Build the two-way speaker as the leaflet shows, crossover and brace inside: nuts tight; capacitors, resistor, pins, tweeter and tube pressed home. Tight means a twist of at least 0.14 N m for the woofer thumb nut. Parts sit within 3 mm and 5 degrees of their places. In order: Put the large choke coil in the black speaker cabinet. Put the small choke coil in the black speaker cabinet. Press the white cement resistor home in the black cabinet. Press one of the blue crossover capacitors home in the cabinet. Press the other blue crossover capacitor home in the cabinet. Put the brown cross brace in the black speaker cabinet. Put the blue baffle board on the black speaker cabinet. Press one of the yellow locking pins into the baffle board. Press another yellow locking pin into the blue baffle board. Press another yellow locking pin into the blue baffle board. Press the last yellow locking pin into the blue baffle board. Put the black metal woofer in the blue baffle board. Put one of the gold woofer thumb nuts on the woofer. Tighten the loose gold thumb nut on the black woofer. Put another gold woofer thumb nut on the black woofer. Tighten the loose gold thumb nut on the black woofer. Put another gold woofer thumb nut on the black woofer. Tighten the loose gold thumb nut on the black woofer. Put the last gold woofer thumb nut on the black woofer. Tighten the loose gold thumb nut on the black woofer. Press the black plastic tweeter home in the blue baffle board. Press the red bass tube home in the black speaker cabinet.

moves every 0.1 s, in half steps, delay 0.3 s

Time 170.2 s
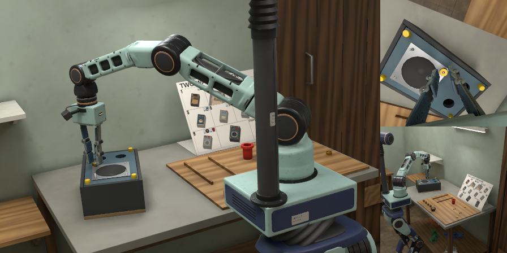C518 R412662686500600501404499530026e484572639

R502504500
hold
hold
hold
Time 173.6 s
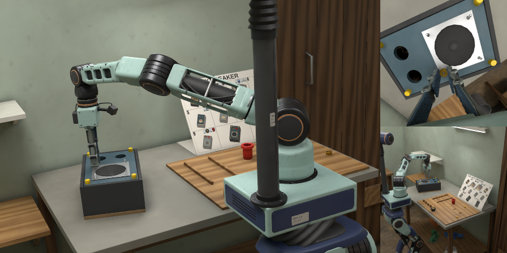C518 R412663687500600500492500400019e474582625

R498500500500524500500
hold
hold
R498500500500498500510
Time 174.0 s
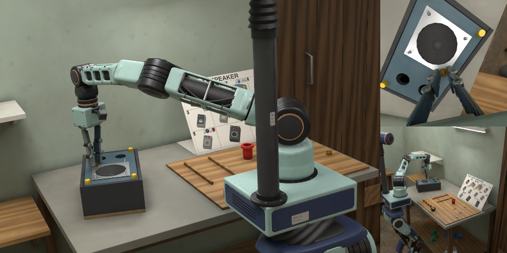C518 R412663686500600500440500420019e473584623

R498500500500498500506
hold
R502502502
R502500502500492500500
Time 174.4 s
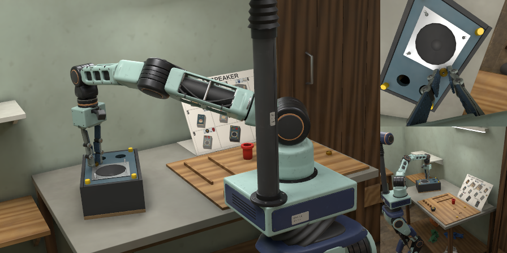C518 R412663686500600500440500420025e473584623

R502496502500450500500
R500492502500406500500
R500494502502386500500e505492505
R500496500500380500500
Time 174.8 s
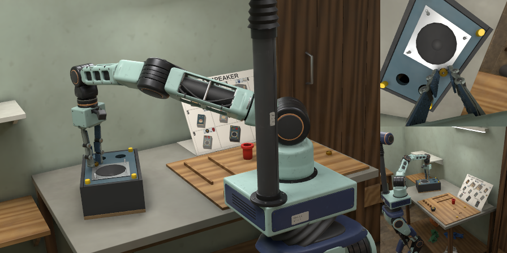C518 R412663686500600500446500416026e473584623

R500498498500382500500
R500498500500380500500
R500500500500380500500
R498500502500382500500e505492507
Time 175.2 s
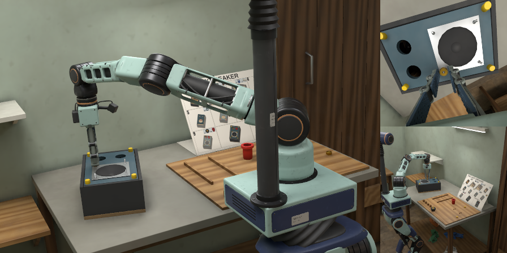C518 R412662687500600500527500404026e474582625

R500500500500380500500
R500500500500382500500
R500500500500382500500
R500500500500380500500
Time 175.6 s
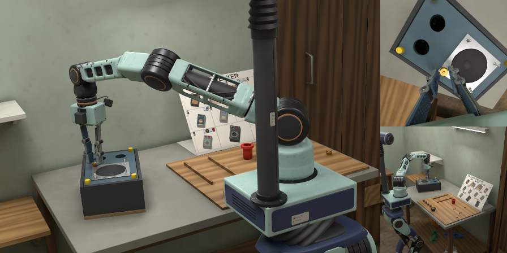C518 R412662687501600501596500472026e476579627

R500500500500380500500e506492511
R500500500500382500500
R500500498500380500500
R500500500500380500500
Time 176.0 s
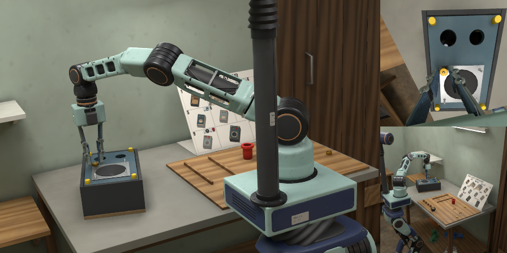C518 R412662687500600501588500548026e478576630

R500500502500382500500
R500500500500380500500e508494513
R500500498500382500500
R500500498500382500500
